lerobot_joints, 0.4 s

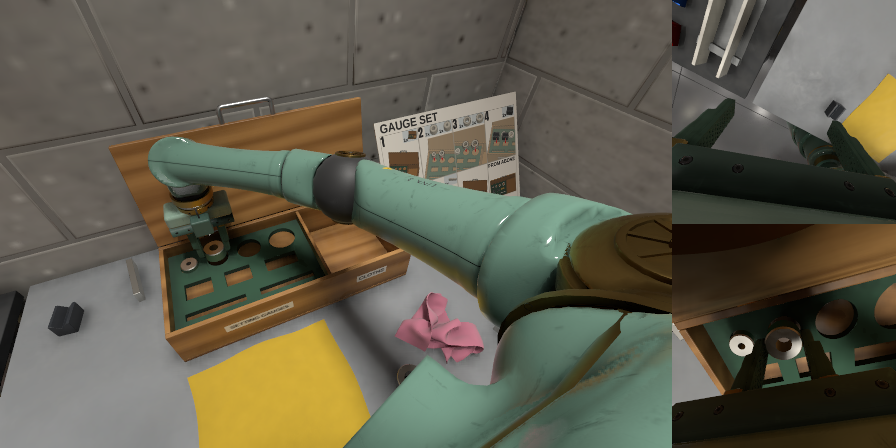R joints 74 13 -71 48 98 -104 83, 602 -158 107, 0 1 -100, -33 -94 -1, 40. L joints 78 66 -62 123 139 -131 104, 378 300 280, -1 0 -100, 0 -100 0, 110. Torso joints 389. Base. Head -42 45. Camera 110 -54 608, 52 -47 -71, -67 -74 0
{"right_j1.pos": 73.8, "right_j2.pos": 13.3, "right_j3.pos": -71.0, "right_j4.pos": 47.6, "right_j5.pos": 98.4, "right_j6.pos": -103.5, "right_j7.pos": 83.2, "right_grip.pos": 37, "left_j1.pos": 77.8, "left_j2.pos": 65.9, "left_j3.pos": -62.1, "left_j4.pos": 123.5, "left_j5.pos": 139.3, "left_j6.pos": -131.3, "left_j7.pos": 104.3, "left_grip.pos": 100, "t1.pos": 388.8, "forward.pos": 0.0, "left.pos": 0.0, "turn_left.pos": 0.0, "pan.pos": -42.1, "tilt.pos": 44.9}

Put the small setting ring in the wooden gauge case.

{"right_j1.pos": 72.9, "right_j2.pos": 12.8, "right_j3.pos": -71.1, "right_j4.pos": 46.2, "right_j5.pos": 97.1, "right_j6.pos": -101.8, "right_j7.pos": 81.7, "right_grip.pos": 0, "left_j1.pos": 77.8, "left_j2.pos": 65.9, "left_j3.pos": -62.1, "left_j4.pos": 123.5, "left_j5.pos": 139.3, "left_j6.pos": -131.3, "left_j7.pos": 104.3, "left_grip.pos": 100, "t1.pos": 388.9, "forward.pos": 0.0, "left.pos": 0.0, "turn_left.pos": 0.0, "pan.pos": -42.1, "tilt.pos": 45.0}
